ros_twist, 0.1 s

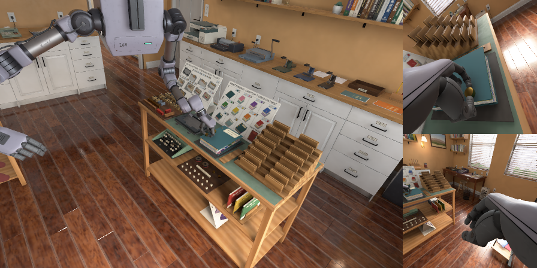R 419 -479 307, -19 49 -85, 81 57 15, 14, tips 15 32 125, 22 62 125, 5 61 126, -11 40 66, -27 37 60. L 284 337 50, -1 0 -100, -83 -55 1, 6, tips 13 -31 108, 22 -60 109, 5 -44 64, -12 -41 57, -27 -39 53. Base. Camera 1247 -357 867, -68 46 -56, 51 86 8

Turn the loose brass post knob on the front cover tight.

right_twist: {linear: {x: 0.000, y: 0.000, z: 0.000}, angular: {x: 0.00, y: 0.00, z: 0.00}}
right_gripper: {position: 0.014}
right_thumb: {thumb_x: 0.000, thumb_y: 0.000, thumb_z: 0.000}
right_index: {index_x: 0.000, index_y: 0.000, index_z: 0.000}
right_middle: {middle_x: 0.000, middle_y: 0.000, middle_z: 0.000}
right_ring: {ring_x: 0.000, ring_y: 0.000, ring_z: 0.000}
right_little: {little_x: 0.000, little_y: 0.000, little_z: 0.000}
left_twist: {linear: {x: 0.010, y: -0.003, z: -0.001}, angular: {x: 0.00, y: -0.02, z: -2.04}}
left_gripper: {position: 0.000}
left_thumb: {thumb_x: 0.000, thumb_y: 0.000, thumb_z: 0.000}
left_index: {index_x: 0.000, index_y: 0.000, index_z: 0.000}
left_middle: {middle_x: 0.000, middle_y: -0.010, middle_z: -0.015}
left_ring: {ring_x: -0.002, ring_y: -0.011, ring_z: -0.012}
left_little: {little_x: 0.000, little_y: 0.000, little_z: 0.000}
cmd_vel: {linear: {x: 0.000, y: 0.000}, angular: {z: 0.00}}
